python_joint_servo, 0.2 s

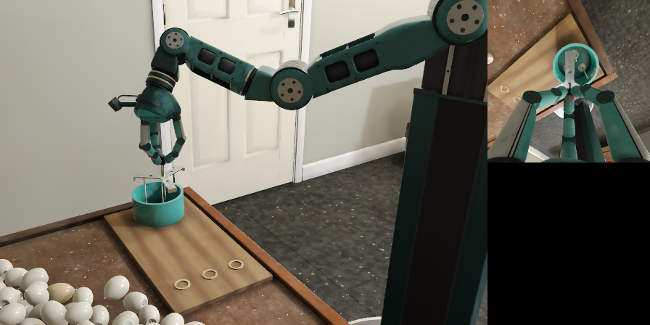R joints 64 57 55 38 -95 120, 396 -498 171, 1 1 -100, -100 -9 -1, 10, tips 0 -11 152, 12 7 152, -13 8 152. Torso joints 615. Camera 1100 284 624, -72 -56 -41, -62 79 0
arm.servo_j([1.120, 0.997, 0.967, 0.655, -1.655, 2.097])
arm.gripper.move(0.010)
arm.move_thumb(0.000, -0.011, 0.152)
arm.move_index(0.012, 0.007, 0.152)
arm.move_middle(-0.013, 0.008, 0.152)
torso.move(0.615)

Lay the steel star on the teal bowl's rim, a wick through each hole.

arm.servo_j([1.145, 1.108, 0.722, 0.683, -1.614, 1.929])
arm.gripper.move(0.000)
arm.move_thumb(0.000, 0.001, 0.146)
arm.move_index(-0.004, -0.002, 0.142)
arm.move_middle(0.003, -0.002, 0.142)
